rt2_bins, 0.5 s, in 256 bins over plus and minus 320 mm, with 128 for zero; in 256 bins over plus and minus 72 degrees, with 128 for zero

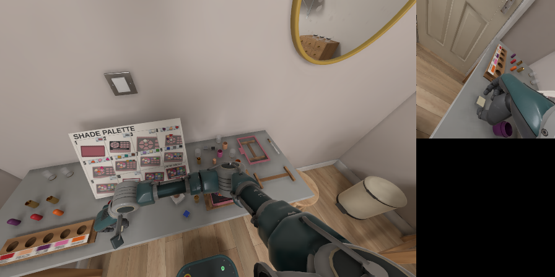R 320 284 25, 0 1 -100, -1 100 1, 21, tips 15 22 124, 15 72 126, 6 43 74, -10 40 66, -21 39 59. Base. Camera 132 -18 630, 68 -15 -72, -22 -98 0

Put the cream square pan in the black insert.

0 128 128 124 128 128 128 200 128 128 128 128 128 128 128 128 128 128 128 128 128 128 128 128 128 128
